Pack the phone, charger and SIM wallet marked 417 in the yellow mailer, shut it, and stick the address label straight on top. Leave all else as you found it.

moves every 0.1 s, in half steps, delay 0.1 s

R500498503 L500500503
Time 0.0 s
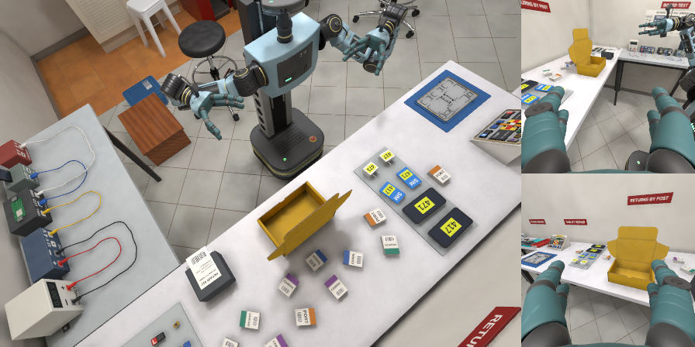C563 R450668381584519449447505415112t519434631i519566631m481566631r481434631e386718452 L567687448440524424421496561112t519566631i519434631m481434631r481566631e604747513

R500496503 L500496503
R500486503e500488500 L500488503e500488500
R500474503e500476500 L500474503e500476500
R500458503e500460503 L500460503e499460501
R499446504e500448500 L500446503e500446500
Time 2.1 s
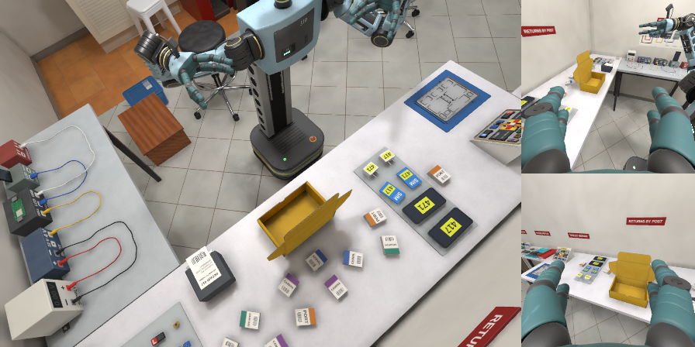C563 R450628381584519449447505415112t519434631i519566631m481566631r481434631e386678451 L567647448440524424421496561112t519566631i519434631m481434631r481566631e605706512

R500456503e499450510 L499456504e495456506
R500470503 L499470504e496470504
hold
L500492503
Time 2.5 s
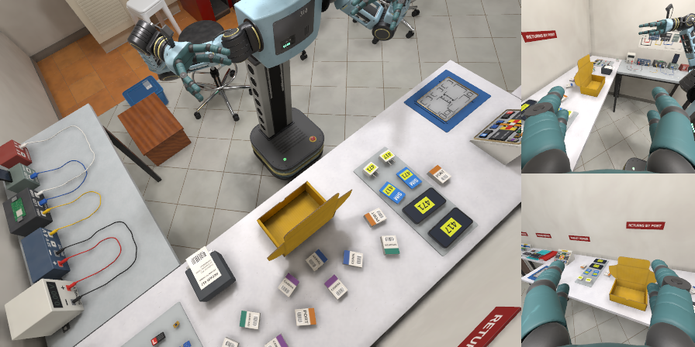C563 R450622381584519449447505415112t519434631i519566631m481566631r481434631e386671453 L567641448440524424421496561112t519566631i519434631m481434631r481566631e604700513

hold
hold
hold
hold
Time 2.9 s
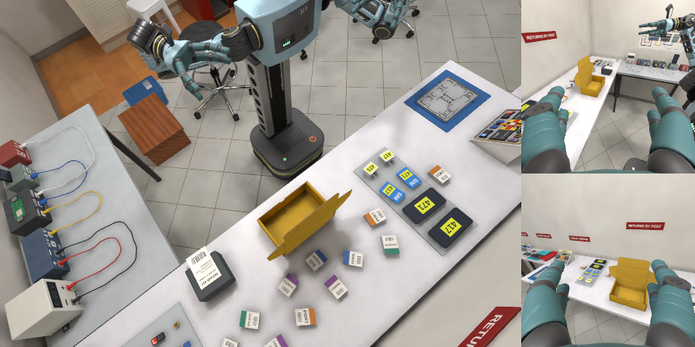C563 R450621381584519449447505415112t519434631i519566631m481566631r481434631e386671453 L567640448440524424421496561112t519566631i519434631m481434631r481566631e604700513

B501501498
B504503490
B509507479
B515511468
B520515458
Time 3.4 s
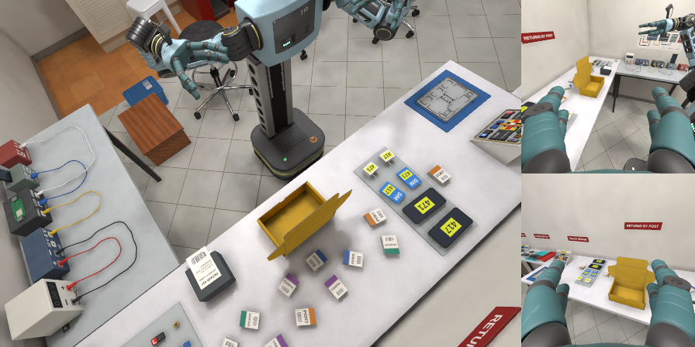C563 R447621382582519445444505417112t519434631i519566631m481566631r481434631e387671457 L567640445437524426424496564112t519566631i519434631m481434631r481566631e608700506

B525518448
B529520439
B532522432
B535524427
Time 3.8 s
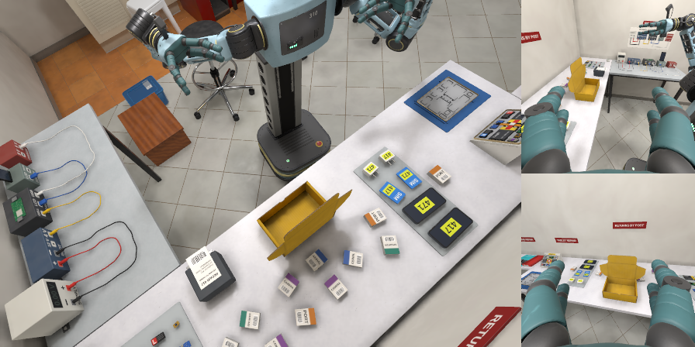C563 R442621386574519435433505426112t519434631i519566631m481566631r481434631e391671466 L569640432428524435433496574112t519566631i519434631m481434631r481566631e616700489

B537526422
B539526419
B539527417
B539527417
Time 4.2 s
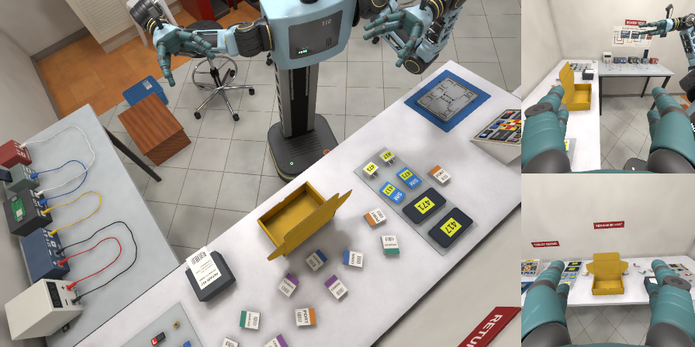C563 R432621394555519419417505445112t519434631i519566631m481566631r481434631e404671487 L566640407414524455453496588112t519566631i519434631m481434631r481566631e627700445

B538526419
B537525422
B535523427
B532522434
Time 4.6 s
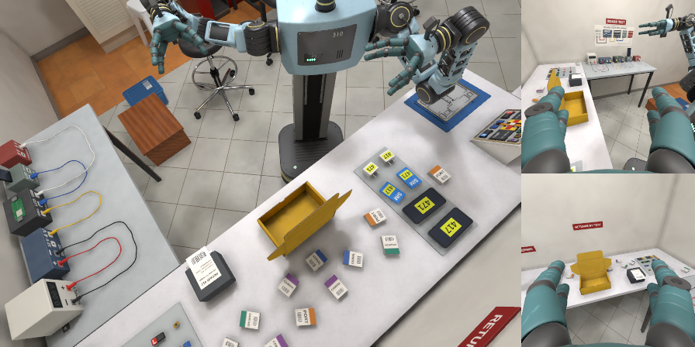C563 R425621403535519408406505465112t519434631i519566631m481566631r481434631e419671500 L558640385406524477475496597112t519566631i519434631m481434631r481566631e626700409

B528519442
B523517450
B518514459
B513511470
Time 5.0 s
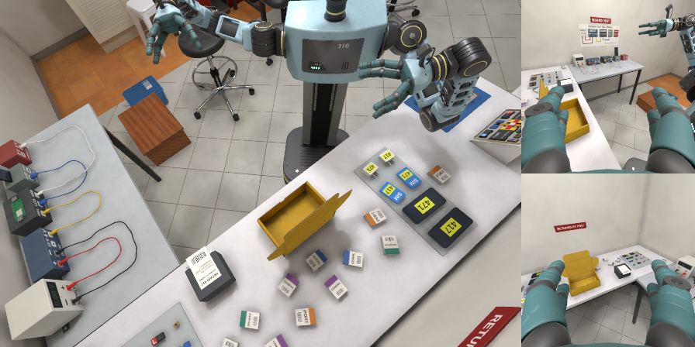C563 R421621410520519404402505481112t519434631i519566631m481566631r481434631e430671507 L549640371403524492491496600112t519566631i519434631m481434631r481566631e621700386

B509506481
B504502492
hold
hold
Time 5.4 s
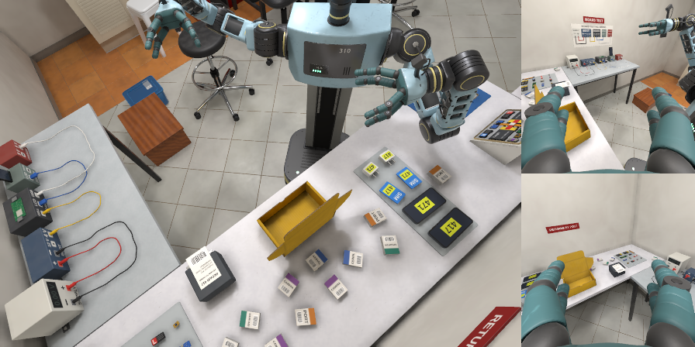C563 R420621412515519403401505486112t519434631i519566631m481566631r481434631e432671508 L546640367403524497496496600112t519566631i519434631m481434631r481566631e620700381

hold
R504498501
hold
hold
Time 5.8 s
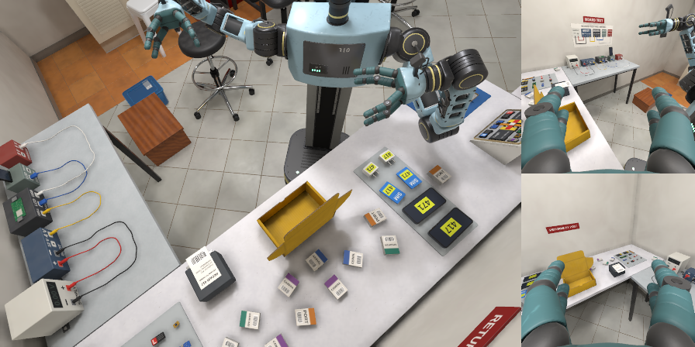C563 R420621413515519403401505486112t519434631i519566631m481566631r481434631e432671508 L546640367403524497496496600112t519566631i519434631m481434631r481566631e620700381

hold
hold
L519514490501496496500t500488500i500512500m500512500r500488500
L538530475502492491500
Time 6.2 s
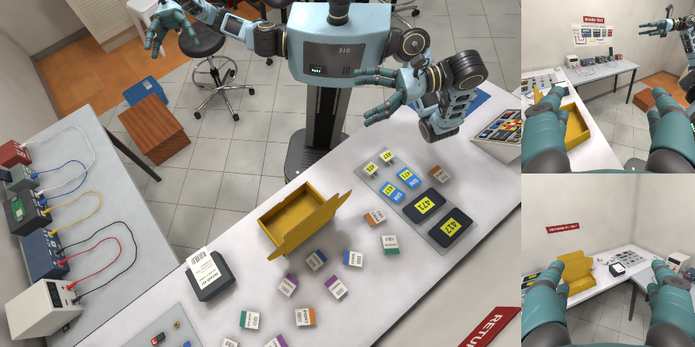C563 R420621413515519403401505486112t519434631i519566631m481566631r481434631e432671508 L546640367403524497496496600112t519566631i519434631m481434631r481566631e620700381

L563552454504488487500t500489500i500511500m500511500r500489500
L580568443505484483500t500491499i500510499m500510499r500490499
L591578434506480481500t500493500i500511501m500511501r500489501
L597584431507478477500t500497500i500503500m500503500r500497500
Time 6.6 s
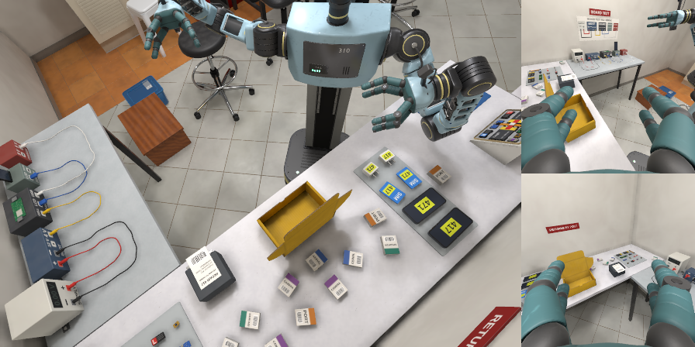C563 R420621413515519403401505485112t519434631i519566631m481566631r481434631e432671508 L555648360405530491489494599085t519550631i519449631m481449631r481551631e626703387

L598586429507478477500t500491500i500512500m500512500r500488500e539516543
L598586426507478477500t500481499i500526498m500526498r500474498
L598586426507478477500t500501500i500499500m500499500r500501500e546502544
L598586426507478477500e558490546
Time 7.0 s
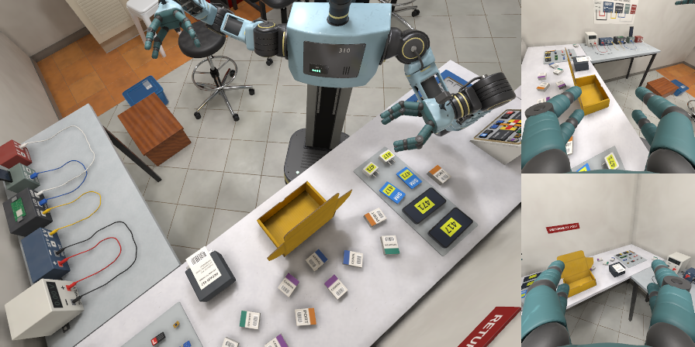C563 R420621413515519403401505485112t519434631i519566631m481566631r481434631e432671508 L569661348410541482477493597054t519536631i519466631m481466631r481534631e632706393

L599586428506478476500
L599586428506478476500i500493499m500493499r500507499
L598586426506478476500
L598586426506478476500
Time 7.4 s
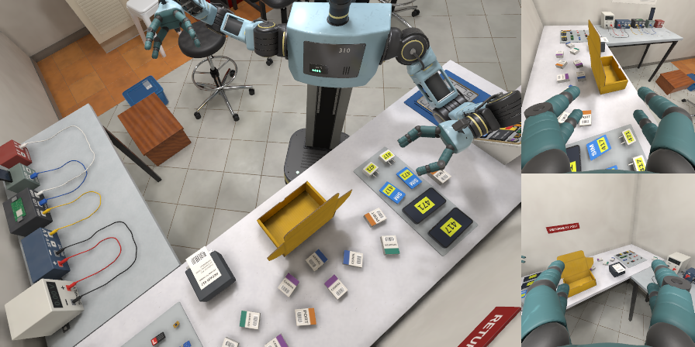C563 R420621413515519403401505485112t519434631i519566631m481566631r481434631e432671508 L584675336418551474466493594078t519547631i519453631m481453631r481547631e640704399

L596586425509478475500
L598586426507478477500
L598586426507478477500
L598586426506478476500e511484497
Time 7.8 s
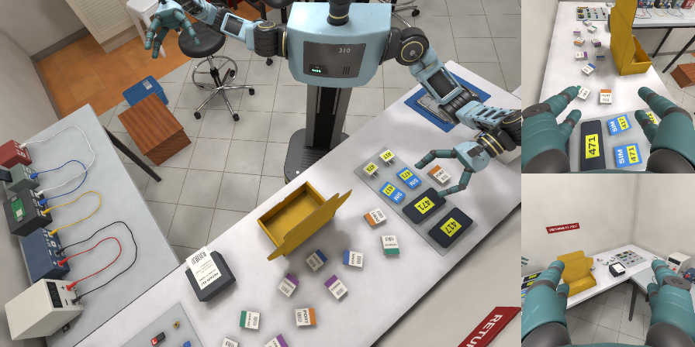C563 R420621413515519403401505485112t519434631i519566631m481566631r481434631e432671508 L597686326427561469457493590079t519547631i519453631m481453631r481547631e643702401

L596586425506476476500
L596586425506476476500
L591588428506478476500
L584590436506480478500
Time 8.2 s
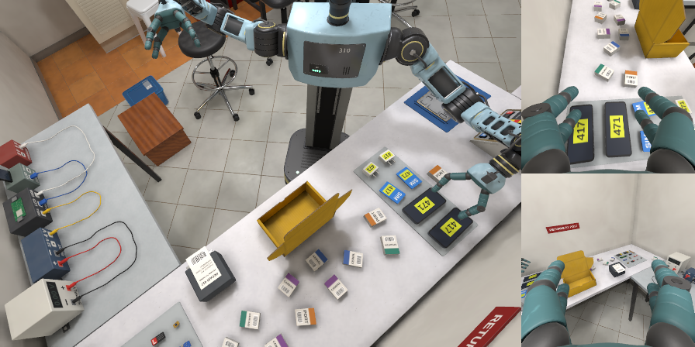C563 R420621413515519403401505486112t519434631i519566631m481566631r481434631e432671508 L613701313439571463445497584079t519547631i519453631m481453631r481547631e644699399

L563586454503484484500
L541576472502490489500
L520552486
hold
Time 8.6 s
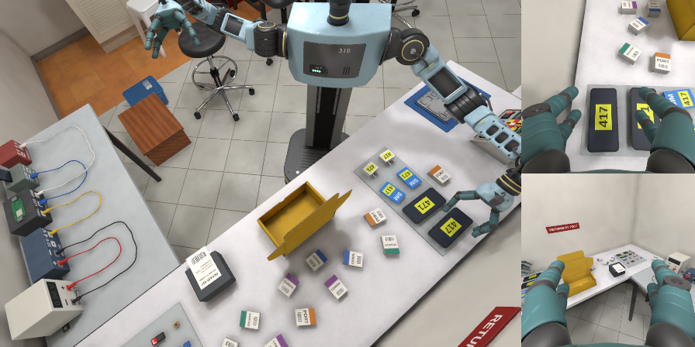C563 R420621413515519403401505486112t519434631i519566631m481566631r481434631e432671508 L622713305447576461439499579079t519547631i519453631m481453631r481547631e644698398

hold
hold
hold
hold
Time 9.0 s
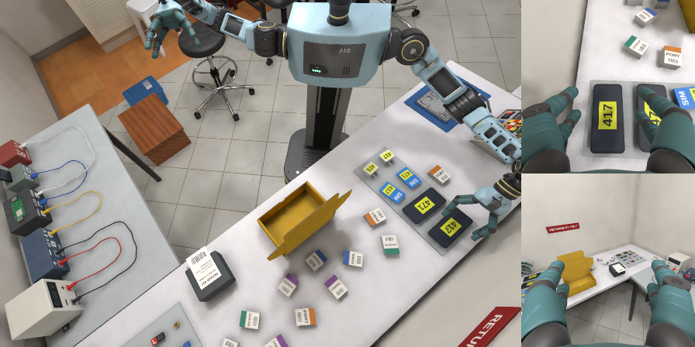C563 R420621413515519403401505486112t519434631i519566631m481566631r481434631e432671508 L623717304449577460438500579079t519547631i519453631m481453631r481547631e644699398

hold
L500498503
hold
L502496504
hold
hold
L500498503
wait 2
L499526501e492514503
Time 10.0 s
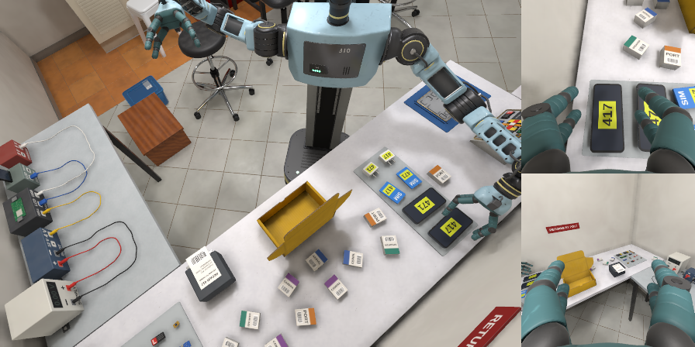C563 R420621413515519403401505486112t519434631i519566631m481566631r481434631e432671508 L623716305449577460438500579079t519547631i519453631m481453631r481547631e644699399

L499552499e488522505
L499574499e484528509
L500580500
L500572500
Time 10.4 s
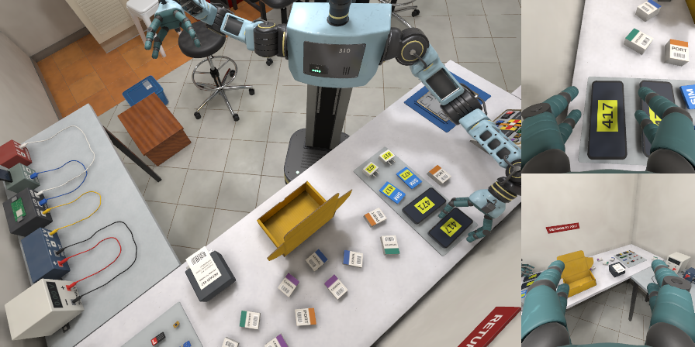C563 R420621413515519403401505486112t519434631i519566631m481566631r481434631e432671508 L623725304449577460439500579079t519547631i519453631m481453631r481547631e642702400

L500558503
L500538503
hold
hold
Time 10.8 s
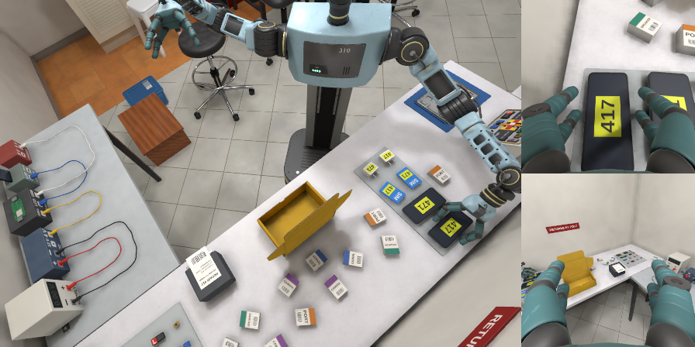C563 R420621413515519403401505486112t519434631i519566631m481566631r481434631e432671508 L623733304449576460439500579079t519547631i519453631m481453631r481547631e641704401

hold
hold
hold
Lm500516500r500484500
Lm500517500r500483500
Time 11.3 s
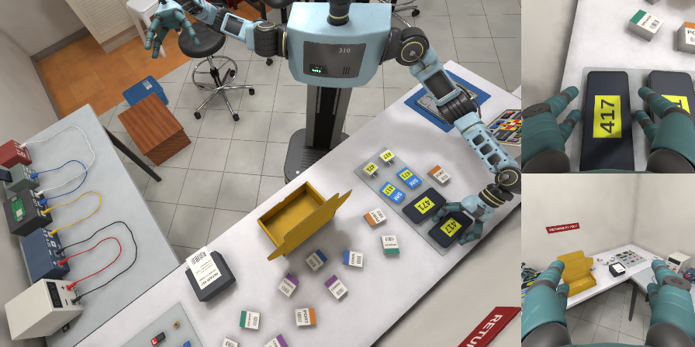C563 R420621413515519403401505486112t519434631i519566631m481566631r481434631e432671508 L623733304449577460438500579079t519547631i519453631m481455631r481545631e641704401

Lm500516500r500484500
Lm500517499r500484499
Lr500483498
hold
Lm500516498
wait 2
L500474503
L497448503500502500500
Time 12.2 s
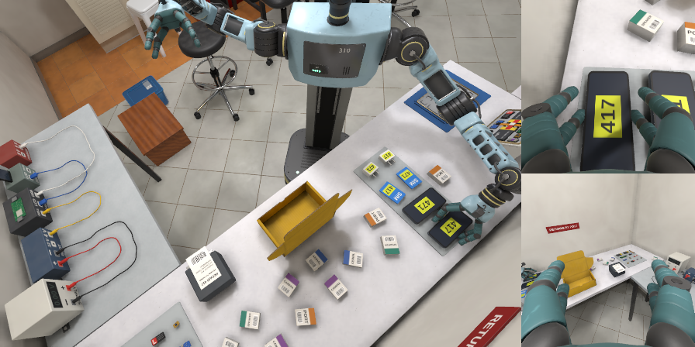C563 R420621413515519403401505486112t519434631i519566631m481566631r481434631e432671508 L623733304449577460438500579079t519547631i519453631m481460632r481539632e641704401

L488420511500506500500
L473406521500514500500
L447412541500518500500e509492502
L423424557500522500500e503504511
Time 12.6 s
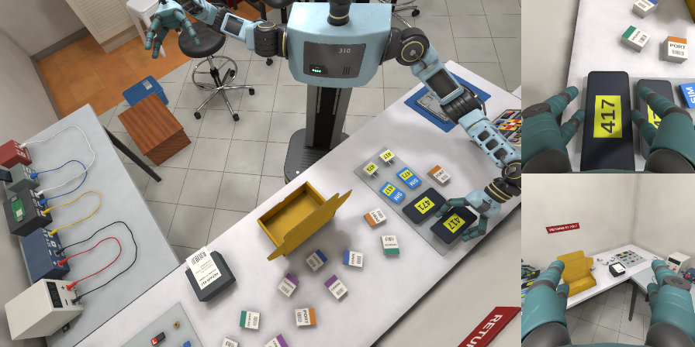C563 R420621413515519403401505486112t519434631i519566631m481566631r481434631e432671508 L621723306448577462441500581079t519547631i519453631m481460632r481539632e643701400

L402440574500524500500e501516520
L390450581500526500500e498520523
L383458586499526501500
L382462588500524503500
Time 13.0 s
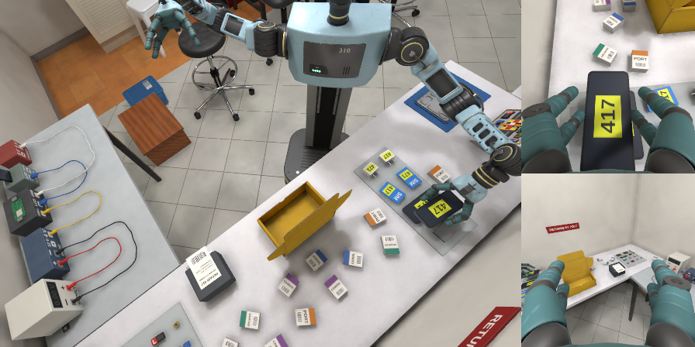C563 R420621413515519403401505486112t519434631i519566631m481566631r481434631e432671508 L604712318444577469453501588079t519547631i519453631m481460632r481539632e643703403

L380462589500524503500
L380464589501522501500e488516505
L380462589501520501500e483516498
L380462589501516501500e481516491
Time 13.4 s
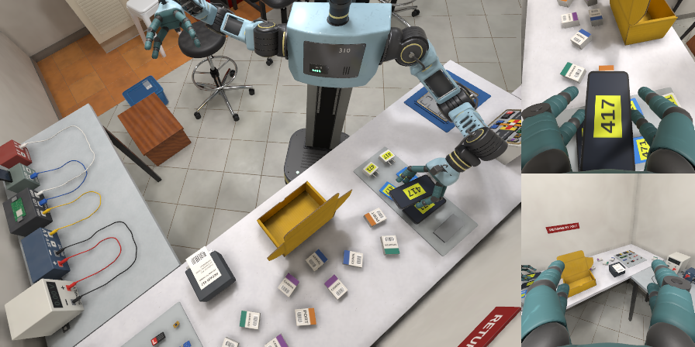C563 R420621413515519403401505486112t519434631i519566631m481566631r481434631e432671508 L586707331441577475463501593079t519547631i519453631m481460632r481539632e642706405

L380462589501514501500e478514486
L380462589501512501500
L380462589
L379462585500506503500
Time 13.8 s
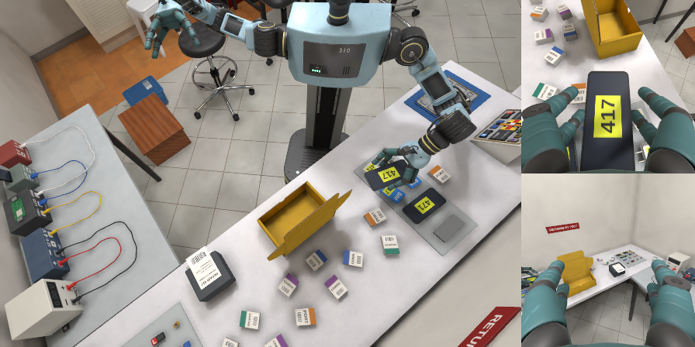C563 R420621413515519403401505486112t519434631i519566631m481566631r481434631e432671508 L568702345440577479468501595079t519547631i519453631m481460632r481539632e639707402

L374464570e446504446
L368464551500500503500e425502431
L361468542500498503500e408500423
L355474537500494503500e396496424
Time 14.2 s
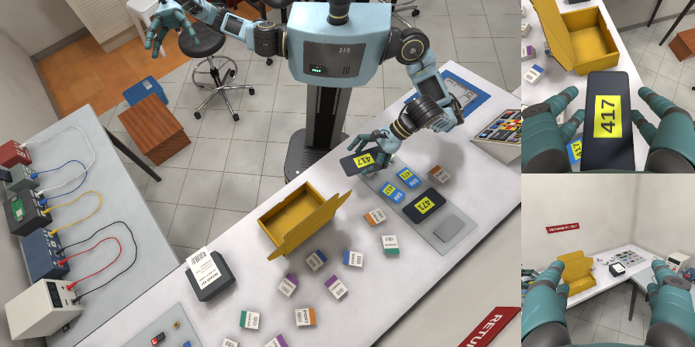C563 R420621413515519403401505486112t519434631i519566631m481566631r481434631e432671508 L549697354439577480469500595079t519547631i519453631m481460632r481539632e629708393

L358484524500492503500e394494432
L366494506499490501500e395492444
L378506472499488501500
L386516439499484501500
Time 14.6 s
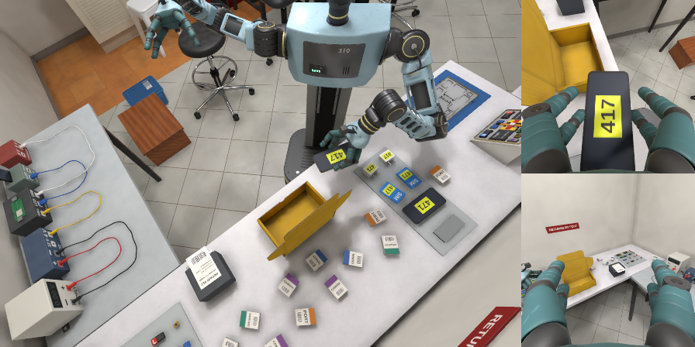C563 R420621413515519403401505486112t519434631i519566631m481566631r481434631e432671508 L530695356440577477465500594079t519547631i519453631m481460632r481539632e617707385

L397522411499482501500
L406528395499480501500e418480472
L411530386499478501500e419478476
L414532383499476501500e417476479
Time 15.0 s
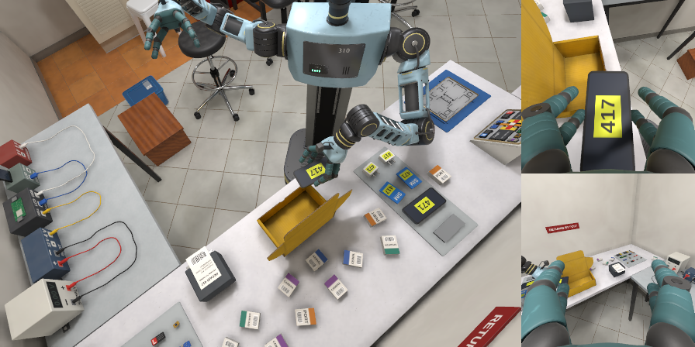C563 R420621413515519403401505486112t519434631i519566631m481566631r481434631e432671508 L514699343443577472456500590079t519547631i519453631m481460632r481539632e604704380

L417532383499474501500e415468481
L420532388497474500500e415464484
L431526403496478502500e423464487
L447520424496482502500
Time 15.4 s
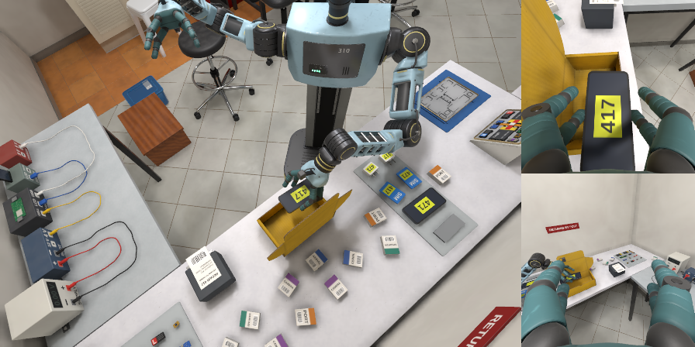C563 R420621413515519403401505486112t519434631i519566631m481566631r481434631e432671508 L499705324447577465444499583079t519547631i519453631m481460632r481539632e588698376

L468512452
L484506475
L495500490497496500500
hold
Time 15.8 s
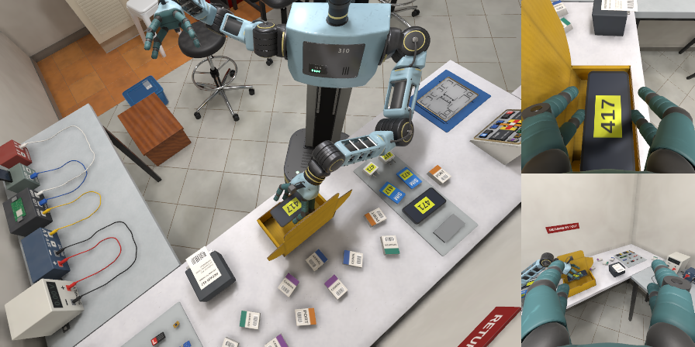C563 R420621413515519403401505486112t519434631i519566631m481566631r481434631e432671508 L495706318448577462440500580079t519547631i519453631m481460632r481539632e583695376

hold
hold
L508518494
L512540487
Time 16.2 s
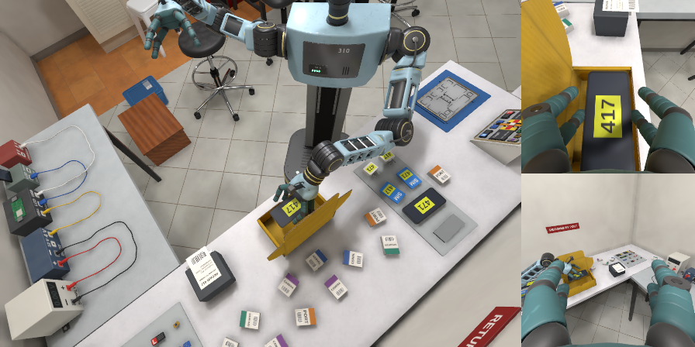C563 R420621413515519403401505486112t519434631i519566631m481566631r481434631e432671508 L495706317449576461440501580079t519547631i519453631m481460632r481539632e583695376

L516566482
L516580482
L513588488
L511592494e505534521
